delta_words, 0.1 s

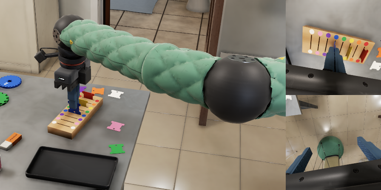R 165 472 1388, 0 100 0, 6 0 100, 110. L -151 716 1059, 0 100 0, 37 0 93, 0. Camera 772, 2 54 84, 100 -5 0

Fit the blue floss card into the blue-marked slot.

R right 0 tipaway 0 L right 1 up 1 tipaway 1
